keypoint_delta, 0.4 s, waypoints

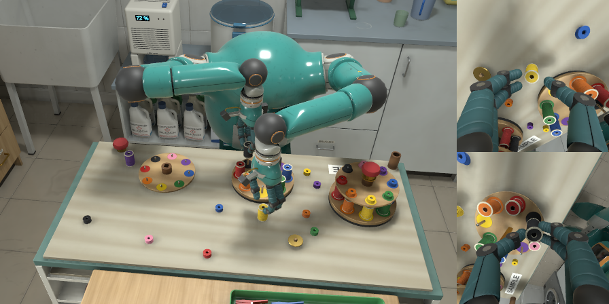R 66 816 975, -1 100 0, -31 0 95, 18, tips 0 -18 145, 12 17 146, -12 18 146. L 97 847 786, -1 100 0, -58 0 82, 35, tips 0 27 145, 12 -25 146, -12 -25 146. Base. Camera 920, 1 65 76, 100 -1 0

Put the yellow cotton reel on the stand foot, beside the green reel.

R499506500497499514506499485t500511496i500492497m500492497 L500500500497500504503500496t500500500i500500500m500499500 B500500500
